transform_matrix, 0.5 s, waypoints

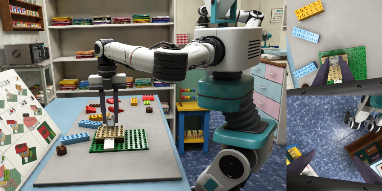R 341 -377 1080, 0 0 -100, 0 100 0, 128. L 284 491 914, 0 0 -100, -74 -68 0, 31. Base. Camera -353 1082 1222, 61 -75 -25, -78 -62 -3
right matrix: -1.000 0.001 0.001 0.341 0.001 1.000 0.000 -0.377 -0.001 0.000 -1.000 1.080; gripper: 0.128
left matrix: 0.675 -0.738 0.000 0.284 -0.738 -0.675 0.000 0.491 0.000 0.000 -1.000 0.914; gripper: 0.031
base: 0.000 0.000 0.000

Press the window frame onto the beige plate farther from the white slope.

right matrix: -1.000 0.001 0.000 0.341 0.001 1.000 0.000 -0.377 0.000 0.000 -1.000 1.080
left matrix: 0.674 -0.738 0.002 0.285 -0.738 -0.674 0.001 0.491 0.000 -0.002 -1.000 0.903; gripper: 0.000
